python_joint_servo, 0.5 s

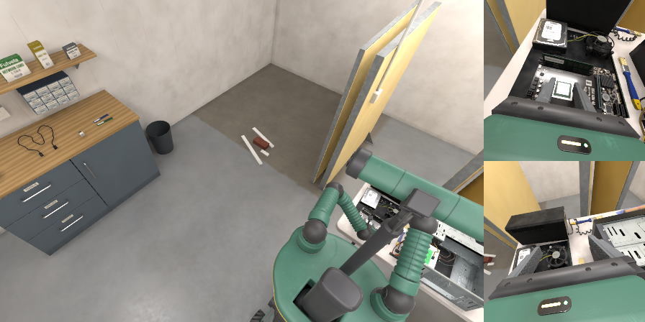R joints -23 51 -21 104 164 30 28, 704 -128 200, 81 10 -57, 12 -99 0, 110. L joints 18 95 52 106 19 -74 122, 573 23 28, 77 3 -64, 4 -100 0, 42. Torso joints 672. Base. Camera -527 93 1545, 45 44 -77, 71 -71 1
right.servo_j([-0.393, 0.888, -0.368, 1.814, 2.868, 0.517, 0.489])
right.gripper.move(0.110)
left.servo_j([0.315, 1.664, 0.902, 1.855, 0.329, -1.296, 2.128])
left.gripper.move(0.042)
torso.move(0.672)
base.move(0.000, 0.000, 0.000)

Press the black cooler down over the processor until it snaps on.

right.servo_j([-0.400, 0.901, -0.371, 1.809, 2.880, 0.521, 0.486])
left.servo_j([0.444, 1.544, 0.892, 2.067, 0.239, -1.287, 2.131])
left.gripper.move(0.045)
